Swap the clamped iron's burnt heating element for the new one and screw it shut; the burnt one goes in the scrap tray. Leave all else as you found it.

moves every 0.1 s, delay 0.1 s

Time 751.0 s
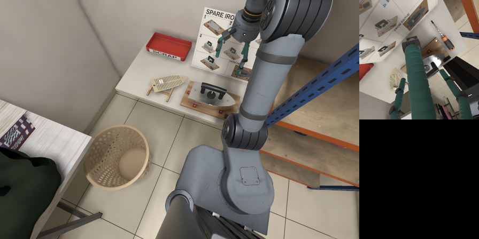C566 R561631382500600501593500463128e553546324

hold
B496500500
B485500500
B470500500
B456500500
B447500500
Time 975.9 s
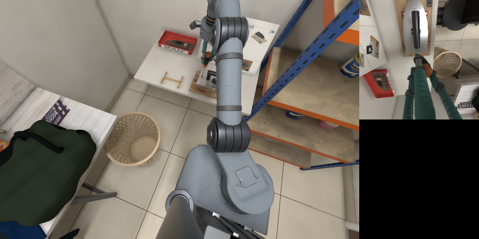C566 R536652408501600500511500401038e535575349

R498503500500560500500
R497503501500561500500
R498503501500561500500e495513500
R498503501501560500500
R499502501501556500500
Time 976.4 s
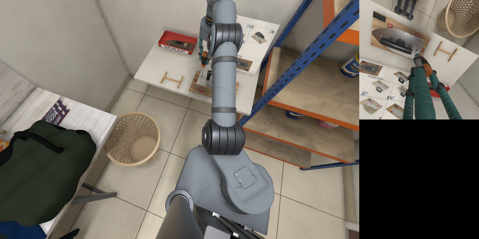C566 R536652408501600500415500447038e532580349

R499496501500535500500
R500490501500509500500
R500490501500478500500
R500495499500453501500
R500498500500442501500
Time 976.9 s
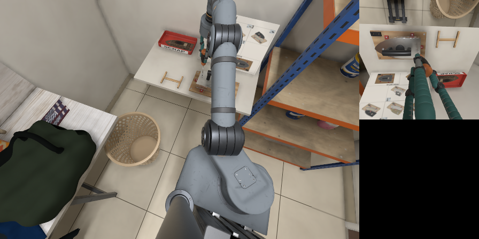C566 R535649408501600500418500443038e533578349

R501498501500440501500
R501498501500440500500
R501498500500441500500
R500498500500441501500
R500498501500440501500
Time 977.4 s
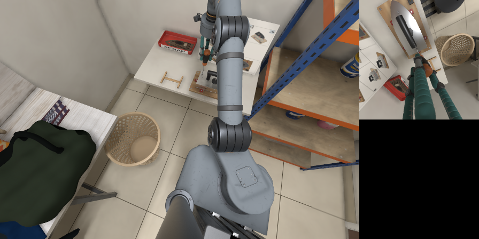C566 R536648408501600500515500401038e536573349

R500498501499440501500
R500497501500440500500
R500498501500440500500
R499498501500440501500
R500499501499440501500
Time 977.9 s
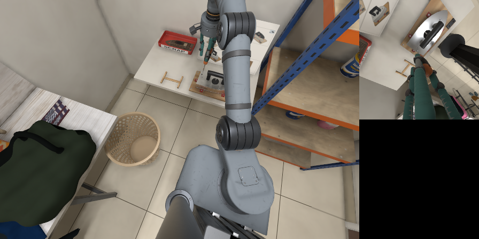C566 R536647409501600500592499461038e539572350

R500498501499440500500
R499498501500440500500
R498498501500441500500
R498498500500441500500
R499498500499440500500
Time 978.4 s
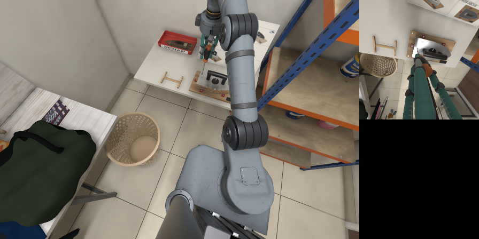C566 R535646410501600500575499566038e541574351

R499498500499440500500
R499499500499440501500
R499498500500440501500
R499498500500444500500
R499499500500465500500
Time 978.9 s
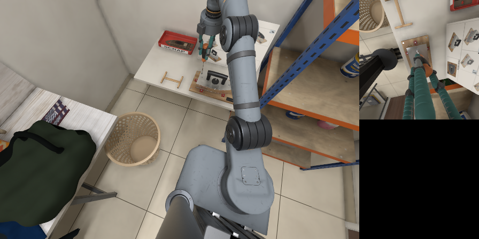C566 R534645409500600500474500597038e542575351

R499500500500487500500
hold
hold
hold
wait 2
R503508498
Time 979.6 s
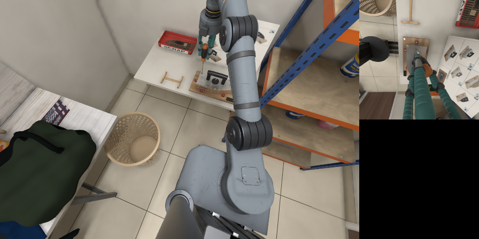C566 R534645410500600500454500589038e542575351

R505516497
R503515498
R500509499
R498506500
R500505500500504500500
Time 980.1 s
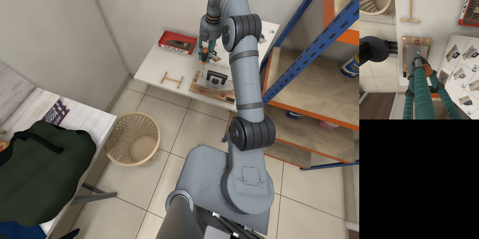C566 R535651409500600500454500589038e543574350

R501504500500525500500
R502502500500548500500
R502502500500558500500
R501502500499560500500
R501502500499560499500
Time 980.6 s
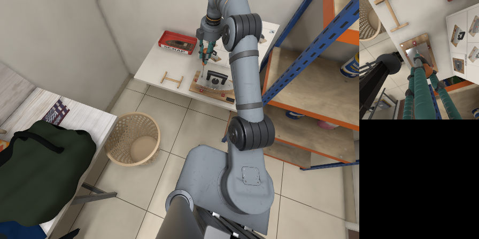C566 R536652409500600501511499599038e544574350

R501502499499561500500
R501502499500561500500
R501502498500560500500
R500502498499560500500
R500502499499561500500
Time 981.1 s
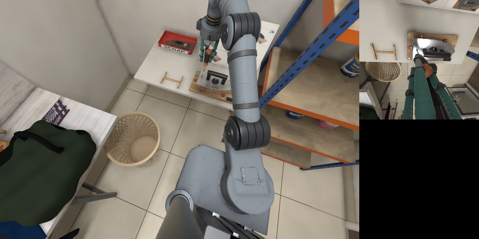C566 R536652409501600501594499533038e542573350

R499502498499561500500
R499502498500560500500
R499502498500560500500e493499498
R498503498500560500500
R498503499500561500500
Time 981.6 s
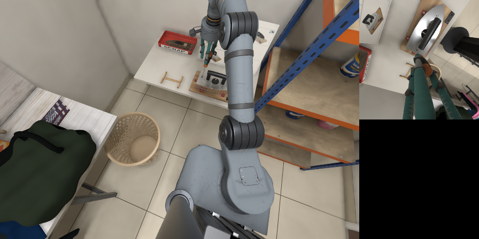C566 R537652408501600500563500422038e539572350

R498503499500561500500
R498503500500560501500
R498503500500560500500
R497503500500561500500
R497503500500561500500
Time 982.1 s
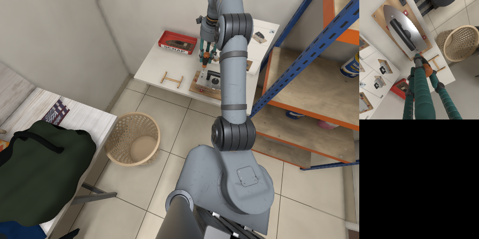C566 R536652408501600500467500406038e537573350

R498503501500560500500
R498502501500556500500e493510500
R499496501500536500500
R499490501500509500500
R500490500500477500500
